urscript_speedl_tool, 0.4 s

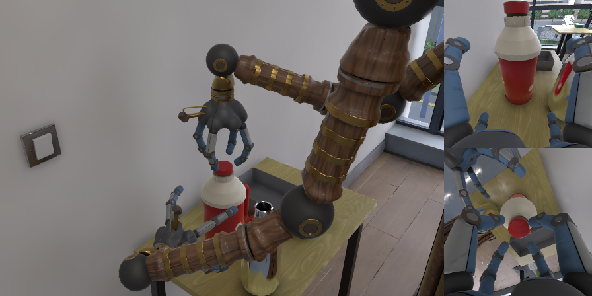R -3 635 1046, 0 100 0, 42 0 91, 74, tips 0 -50 178, 44 0 178, 0 44 178, -44 0 178. L -62 810 950, 50 24 83, 71 -67 -23, 195, tips 0 125 169, 125 0 169, 0 -125 169, -125 0 170. Base. Camera 981, 0 50 87, 100 1 0

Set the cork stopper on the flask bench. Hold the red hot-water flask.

speedl(in_tool([0.000, -0.001, 0.001, -0.01, -0.01, 0.00]), a=5) # right
rq_move(153) # right
set_thumb([0.000, 0.003, 0.001]) # right
set_index([0.015, 0.000, 0.005]) # right
set_middle([0.000, 0.015, 0.005]) # right
set_ring([-0.015, 0.000, 0.005]) # right
speedl(in_tool([-0.005, -0.001, 0.017, -0.11, 0.12, -0.05]), a=5) # left
rq_move(0) # left
set_thumb([0.000, 0.000, 0.000]) # left
set_index([0.000, 0.000, 0.000]) # left
set_middle([0.000, 0.000, 0.000]) # left
set_ring([0.000, 0.000, 0.000]) # left
set_base([0.000, 0.000, 0.000])
